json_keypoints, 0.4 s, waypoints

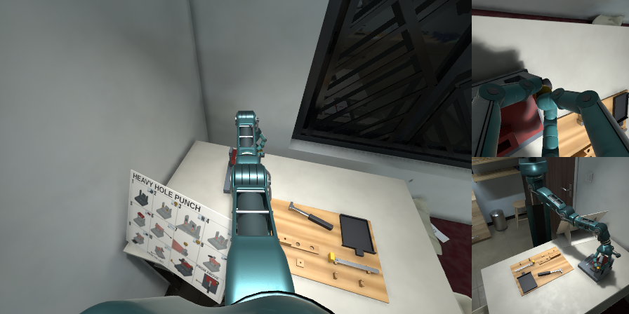R 683 303 155, 41 -38 -83, -28 -92 28, 18, tips 0 -21 152, -8 -5 137, -19 11 152. Base. Head 34 46. Camera 97 45 742, 58 39 -71, 56 -83 0
{"arm": {"points": [634.6, 347.8, 254.8, 688.7, 320.1, 149.6, 677.9, 285.2, 160.1], "thumb": [0.0, -21.0, 152.2], "index": [-8.0, -4.6, 137.0], "middle": [-18.8, 10.8, 152.5]}, "base": [0.0, 0.0, 0.000], "head": [0.596, 0.794]}

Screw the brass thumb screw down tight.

{"arm": {"points": [621.8, 325.1, 256.5, 682.1, 325.5, 150.5, 687.8, 283.6, 162.7], "thumb": [0.0, -26.4, 151.9], "index": [12.3, 7.1, 147.6], "middle": [-22.2, 13.1, 151.6]}}
